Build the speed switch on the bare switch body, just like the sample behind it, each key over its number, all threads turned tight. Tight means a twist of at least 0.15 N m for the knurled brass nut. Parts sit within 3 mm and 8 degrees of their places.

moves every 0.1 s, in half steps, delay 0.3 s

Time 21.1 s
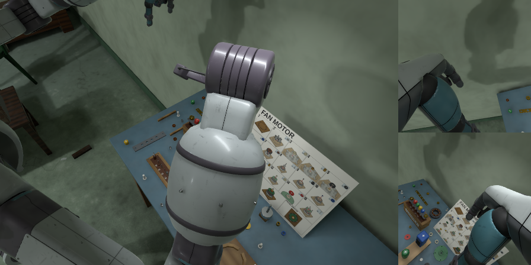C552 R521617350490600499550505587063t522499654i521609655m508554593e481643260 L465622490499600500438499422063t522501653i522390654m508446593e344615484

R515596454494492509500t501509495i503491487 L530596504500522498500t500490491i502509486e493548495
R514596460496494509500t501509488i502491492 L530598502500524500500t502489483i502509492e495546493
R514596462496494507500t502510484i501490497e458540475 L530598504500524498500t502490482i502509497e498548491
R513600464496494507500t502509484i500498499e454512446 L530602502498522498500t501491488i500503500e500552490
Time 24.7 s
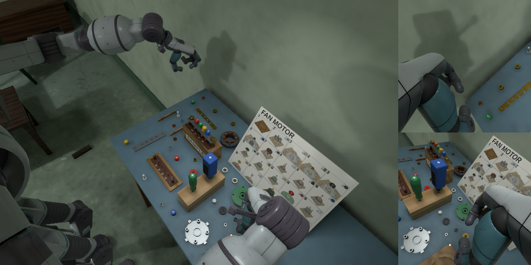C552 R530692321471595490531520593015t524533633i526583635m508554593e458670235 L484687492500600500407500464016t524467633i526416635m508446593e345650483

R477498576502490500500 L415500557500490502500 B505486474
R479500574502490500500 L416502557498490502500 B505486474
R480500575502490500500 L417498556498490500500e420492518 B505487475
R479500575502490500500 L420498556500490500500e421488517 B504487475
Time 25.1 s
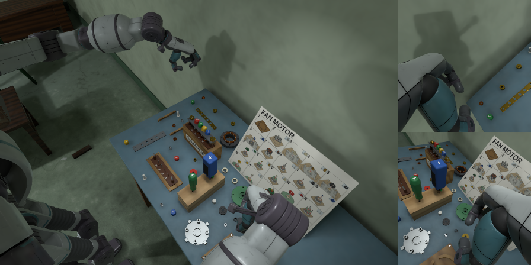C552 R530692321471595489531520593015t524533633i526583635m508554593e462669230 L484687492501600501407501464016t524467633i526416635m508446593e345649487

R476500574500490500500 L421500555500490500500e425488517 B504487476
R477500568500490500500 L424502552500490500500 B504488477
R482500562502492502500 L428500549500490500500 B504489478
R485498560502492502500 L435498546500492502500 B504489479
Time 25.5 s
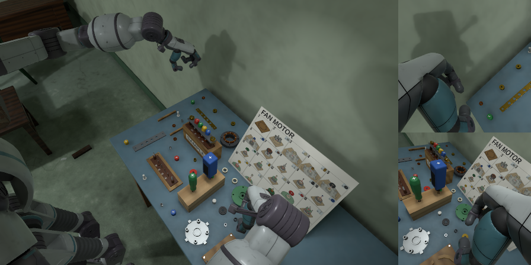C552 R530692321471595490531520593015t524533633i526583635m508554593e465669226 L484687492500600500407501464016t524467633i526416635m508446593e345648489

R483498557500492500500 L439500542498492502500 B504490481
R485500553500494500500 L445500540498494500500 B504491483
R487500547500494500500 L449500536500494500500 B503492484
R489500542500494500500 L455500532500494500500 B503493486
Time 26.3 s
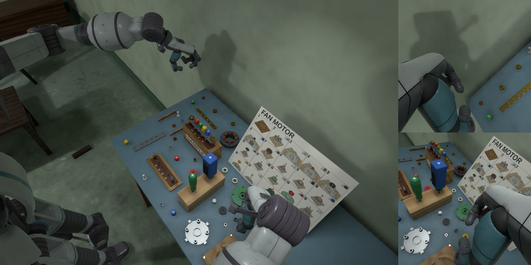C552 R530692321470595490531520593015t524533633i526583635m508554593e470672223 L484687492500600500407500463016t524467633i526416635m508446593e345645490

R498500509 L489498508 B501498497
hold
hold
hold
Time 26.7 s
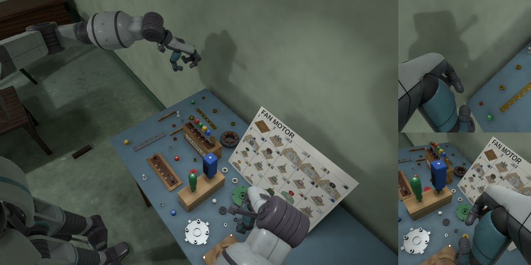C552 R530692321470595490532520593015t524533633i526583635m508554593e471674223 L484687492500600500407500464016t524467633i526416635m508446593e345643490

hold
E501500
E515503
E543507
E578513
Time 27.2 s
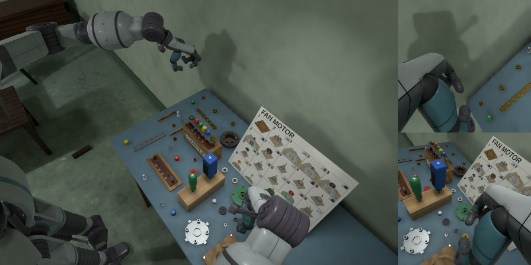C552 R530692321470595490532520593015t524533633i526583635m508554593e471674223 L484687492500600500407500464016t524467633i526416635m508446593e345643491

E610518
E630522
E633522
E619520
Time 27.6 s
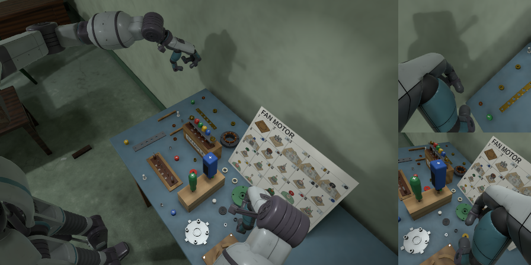C552 R530692321470595490532520593015t524533633i526583635m508554593e471674223 L484687492500600500407500464016t524467633i526416635m508446593e345643490

E589515
hold
hold
hold
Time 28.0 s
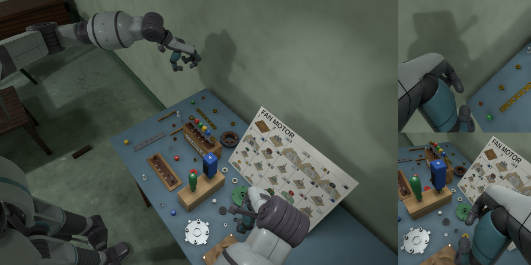C552 R530692321470595490532520593015t524533633i526583635m508554593e471674223 L484687492500600500407500464016t524467633i526416635m508446593e345643490

hold
hold
hold
hold
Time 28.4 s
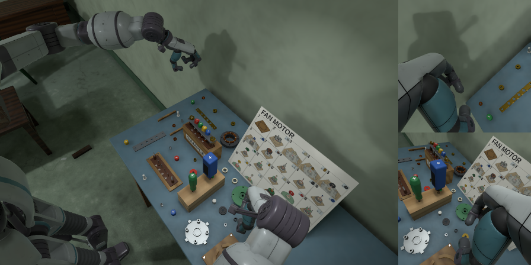C552 R530692321470595490532520593015t524533633i526583635m508554593e471674223 L484687492500600500407500464016t524467633i526416635m508446593e345643490

L505516506500502500500
L512534514500506500500
L521560522500510500500
L530576531501512498500
L533592536501514498500
L535600537501516496500
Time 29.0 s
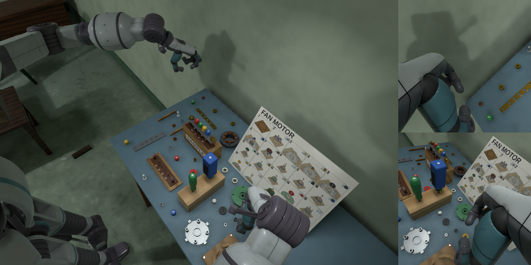C552 R530692321470595490532520593015t524533633i526583635m508554593e471674223 L485690493500600500406500466016t524467633i526416635m508446593e346644490

R500500500 L535604537501516496500
L535606537502516497500e541534480
L533606536502514497500e548532478
L530608534502514497500e550534474
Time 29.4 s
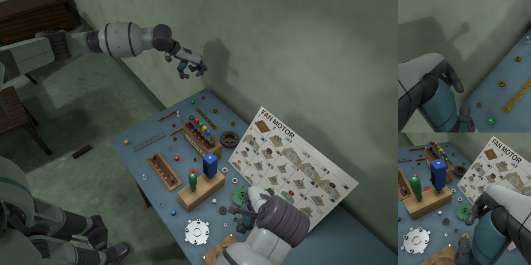C552 R530692321470595490532520593015t524533633i526583635m508554593e471674223 L492707500501600500403501475016t524467633i526416635m508446593e351651487

L525598527501510498500i500501500
L518586520501508498500
L511564513
L505542506
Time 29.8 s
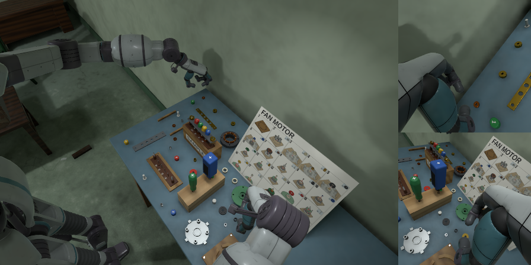C552 R530692321470595490532520593015t524533633i526583635m508554593e471674223 L499728507502600500401502485016t524467633i526416635m508446593e361658482

L502520504501500498500
hold
L500502500
hold
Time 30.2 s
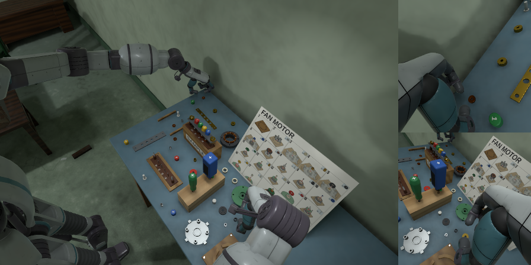C552 R530692321470595490532520593015t524533633i526583635m508554593e471674223 L502742510503600500401503489016t524467633i526417635m508446593e368663478

hold
L501502498t500499500
L504504498
L508506496
L510506497
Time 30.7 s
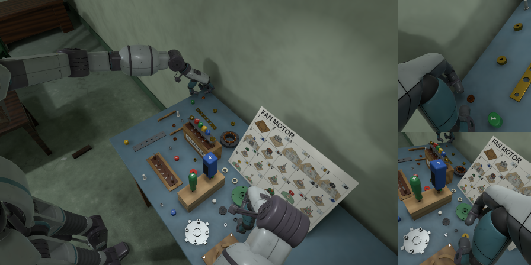C552 R530692321470595490532520593015t524533633i526583635m508554593e471674223 L502743509503600500401503489016t524467633i526417635m508446593e368664478

L510506497
L508508496
L506510495
L505512496
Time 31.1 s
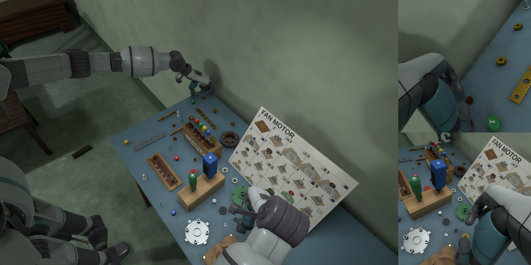C552 R530692321470595490532520593015t524533633i526583635m508554593e471674223 L503744509503600500401503489015t524466633i526417635m508446593e369664477

L503512500
L503512500
L502510501
L500512500
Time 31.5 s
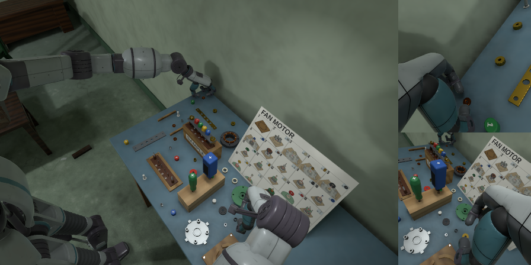C552 R530692321470595490532520593015t524533633i526583635m508554593e471674223 L505747508503600500401503489015t524466633i526417635m508446593e371665476

L499512502
L500512500
L500510500
L500500500
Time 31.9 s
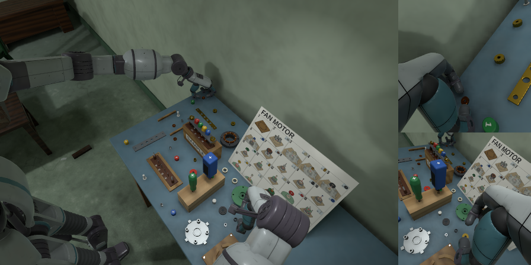C552 R530692321470595490532520593015t524533633i526583635m508554593e471674223 L505749508503600500401503489015t524466633i526417635m508446593e372666475

hold
Li500500501
hold
hold
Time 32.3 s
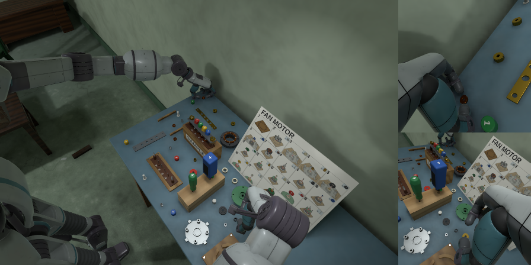C552 R530692321470595490532520593015t524533633i526583635m508554593e471674223 L505750508503600500401503489014t524466633i526417635m508446593e372667475

hold
L503502500t500498500i500502500
L504502501t500495500i500505500
hold
L502502501i501505500
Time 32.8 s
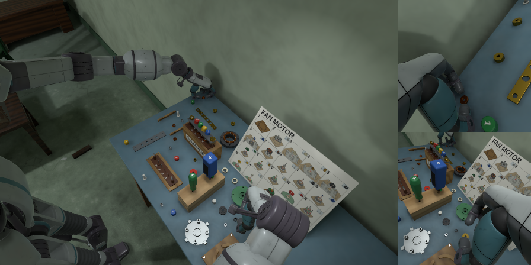C552 R530692321470595490532520593015t524533633i526583635m508554593e471674223 L505749508504600500401504489014t524466633i526418635m508446593e372667475

Li501505500
hold
Lt500499500i500504500
Lt500497500i500504500
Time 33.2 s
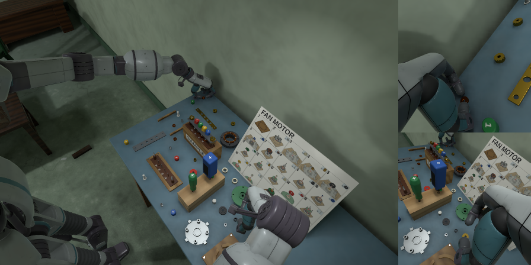C552 R530692321470595490532520593015t524533633i526583635m508554593e471674223 L505750508504600500401503489007t524461633i526423635m509446593e373667474

Li500504500
Lt500501500i500501500
Lt500498499i500502499m500500498
Lm500501496
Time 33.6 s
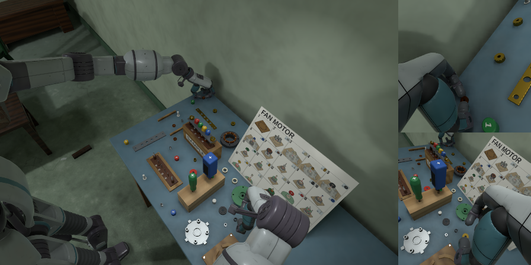C552 R530692321470595490532520593015t524533633i526583635m508554593e471674223 L505749508504600500401504489003t524460633i527428635m509446593e373667474

L500494500t501496499i501503499
L498484499m500500496
L497466498m500500496
L492452494t500496499i500504499m500500496
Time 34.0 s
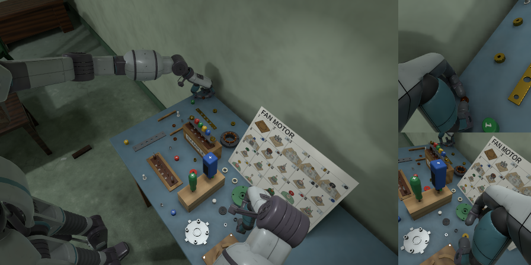C552 R530692321470595490532520593015t524533633i526583635m508554593e471674223 L505749508503600500401503489003t524460633i527428635m509446590e373667474

L480444486m500500496
L468448472m500500496
L448458456500498500500
L431470441500496500500i501504498m500499497
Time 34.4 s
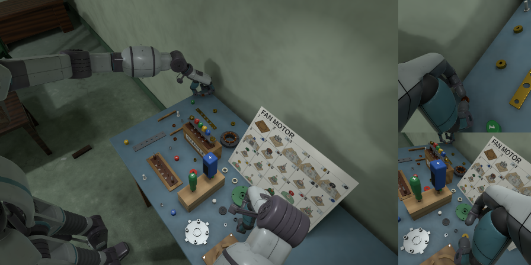C552 R530692321470595490532520593015t524533633i526583635m508554593e471674223 L504741507504600500401504489001t524459633i527429636m509446585e368664478

L422480430e404488520
L420488426497496500500e410486516
L421492421
L423496418499496502500
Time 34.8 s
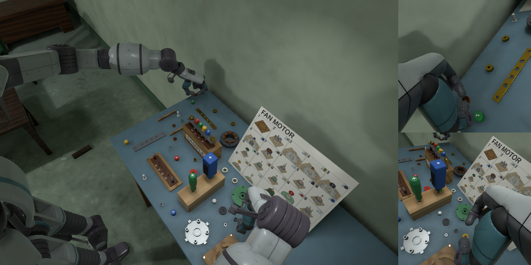C552 R530692321470595490532520593015t524533633i526583635m508554593e471674223 L493734498504600501401504487002t524459633i527429636m509445581e356662481

L428496414
L432498412499496502500
L437498409
L444496406497496500500
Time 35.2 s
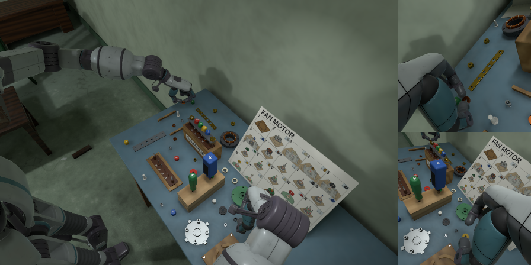C552 R530692321470595490532520593015t524533633i526583635m508554593e471674222 L477732482504600502401504484002t524459634i527429636m509445581e338660484

L453496400
L458498397499496502500e477512491
L468498394
L476496392500496500500
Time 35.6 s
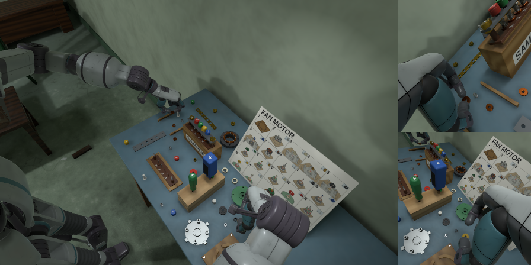C552 R530692321470595490532520593015t524533633i526583635m508554593e471674223 L465731464504600501402504482002t524459634i527429636m509445581e326661482

L485496391
L490496390499496502500
L500496390499496502500
L506498389
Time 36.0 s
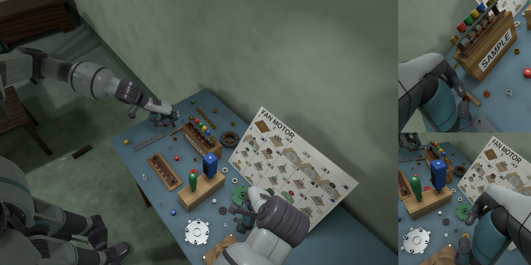C552 R530692321470595490532520593015t524533633i526583635m508554593e471674223 L458731443504600501402504479002t524459634i527429636m509445581e322665480

L512498390502496501500e554560462
L515500390502496501500e560560457
L517506390500496500500e563564449
L520514394500496500500e563566442
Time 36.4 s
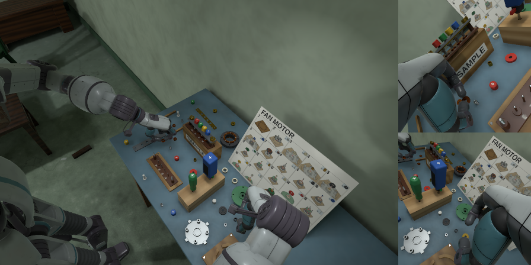C552 R530692321470595490532520593015t524533633i526583635m508554593e471674223 L458730421504600501403504477002t524459634i527429636m509445581e328676473

L520522404
L518524417500498500500
L513524440
L508520461t500498499i500503498m500500502
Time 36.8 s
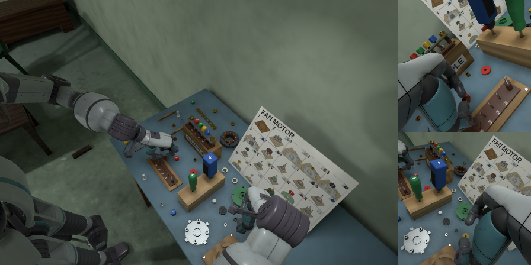C552 R530692321470595490532520593015t524533633i526583635m508554593e471674223 L461731399504600501404504474002t524459634i527429636m509445581e340689464

L504512483m500500503
hold
Lm500500502
hold
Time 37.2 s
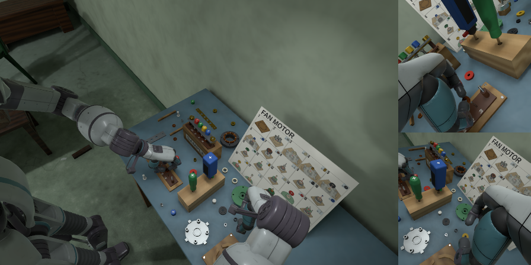C552 R530692321470595490532520593015t524533633i526583635m508554593e471674223 L464736388504600501404504473002t524459634i527429636m509445582e347697454

hold
L501500498
L501502496
L501506496
L501510498
L500512500
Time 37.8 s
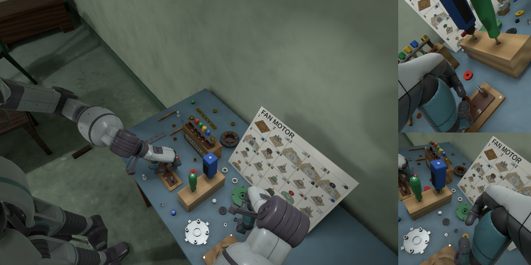C552 R530692321470595490532520593015t524533633i526583635m508554593e471674223 L464736387504600501404504473002t524459634i527429635m509445584e347698454

L499512502
L500512500
L500512500
L500512500e502498501
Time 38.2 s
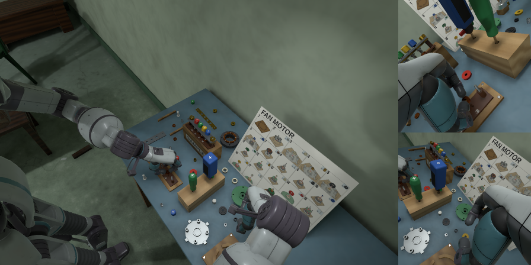C552 R530692321470595490532520593015t524533633i526583635m508554593e471674223 L464738387504600501404504473002t524459634i527429635m509445584e347698453

L500512500e502498501
L500512500
L500512500
L500512500
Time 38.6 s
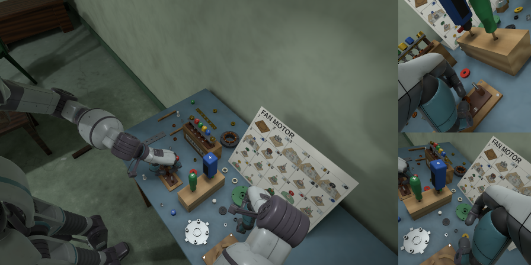C552 R530692321470595490532520593015t524533633i526583635m508554593e471674223 L464740387504600501404504473002t524459633i527429635m509445584e346699453

L500512500
L500512500
L500512500
L500510500
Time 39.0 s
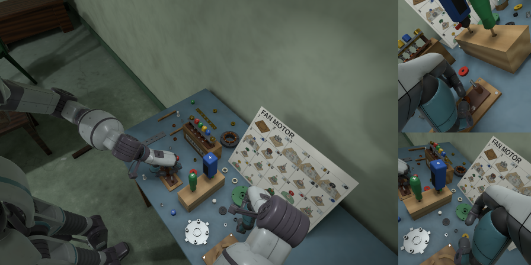C552 R530692321470595490532520593015t524533633i526583635m508554593e471674223 L464743387504600501404504473002t524459634i527429635m509445584e346699453

L500510500
L500510500
hold
L500500500
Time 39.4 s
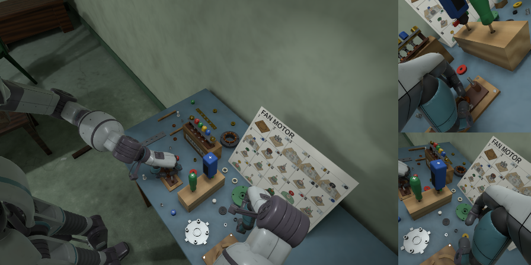C552 R530692321470595490532520593015t524533633i526583635m508554593e471674223 L464745387504600501404504473002t524459634i527429635m509445584e345699452

hold
hold
hold
hold
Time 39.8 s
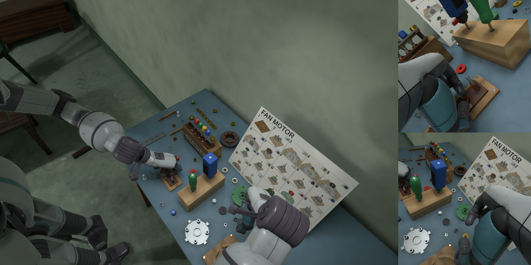C552 R530692321470595490532520593015t524533633i526583635m508554593e471674223 L464746387504600501404504473002t524459633i527429635m509445584e345699452

hold
Li500502499m500500501
Lt500499500i500501500
Lt500501500i500499500m500500499
Lm500500499
Lt500502500i500498500
Lt500503500i499496500m500500502
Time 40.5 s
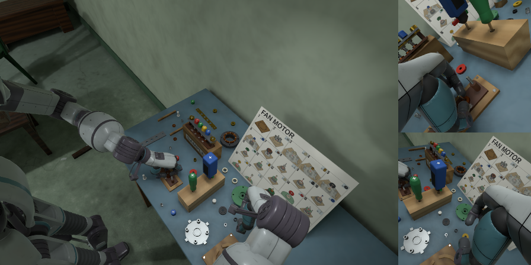C552 R530692321470595490532520593015t524533633i526583635m508554593e471674223 L464745387504600501404504473002t524459633i527429635m509445585e345699452

Lt500505500i499492500m500501505
Lm500500507
Lt500502500i499495500m500500506
Lm500500504
L497498500i500499500
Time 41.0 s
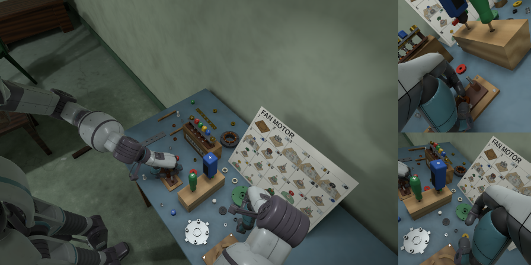C552 R530692321470595490532520593015t524533633i526583635m508554593e471674223 L464746387504600501404504473007t524463633i526424635m509445586e345699452

L499492502500498500500
L498484503m500500501
L497474508500498500500
L494464515500496500500
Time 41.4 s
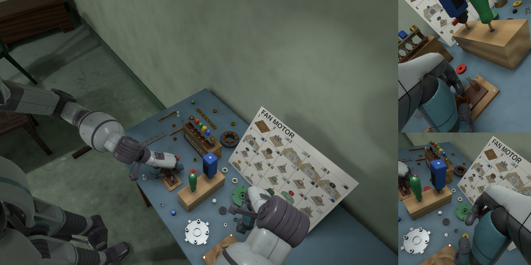C552 R530692321470595490532520593015t524533633i526583635m508554593e471674223 L464745387504600501404504473012t524464633i526419635m509446592e345699452

L487452532498492499500
L479446554496486499500
L475450580494480498500e457462543
L475458597492476497500e447456546
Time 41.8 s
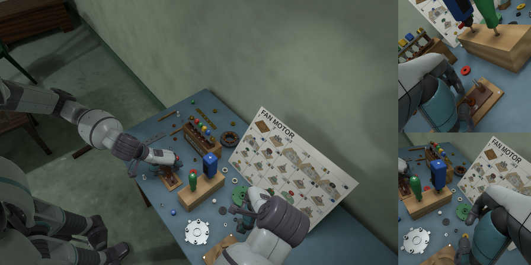C552 R530692321470595490532520593015t524533633i526583635m508554593e471674222 L463739389504600501404504471012t524465633i526419635m509446593e344698454

L482464608493474495500e447456543
L493472610491474496500e454462536
L510478610491474496500e469468530
L524484608493474495500e485474521
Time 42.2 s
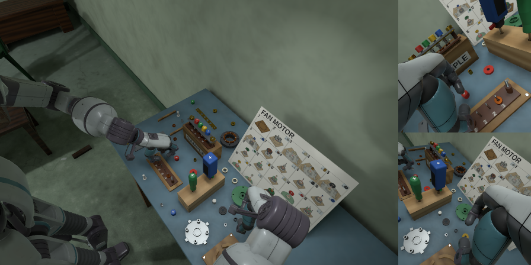C552 R530692321470595490532520593015t524533633i526583635m508554593e471674223 L459731403506600498409504459012t524465633i526419635m509446593e337692460

L530496593495476497500e496484512
L528512574495480497500
L518540550497486498500
L512558531500492497500
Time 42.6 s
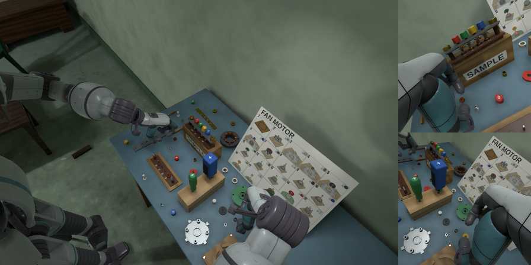C552 R530692321470595490532520593015t524533633i526583635m508554593e471674222 L460726425509599493418504443012t524465633i526419635m509446593e330685467

L505574513501496498500
L503576507e493518483
L500564500
L500542500
